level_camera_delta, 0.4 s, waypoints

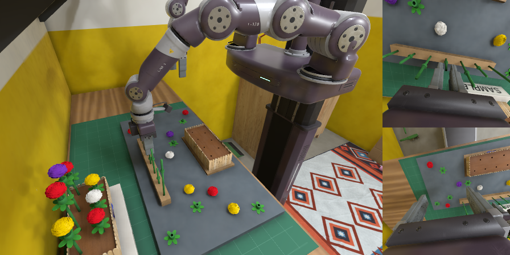R -58 273 820, -1 100 0, 43 0 -90, 94. L -148 449 523, 1 100 0, 42 0 -91, 18. Base. Camera 564, 0 57 82, 100 0 0

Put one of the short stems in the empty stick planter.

L500524501500500500500 B500500500
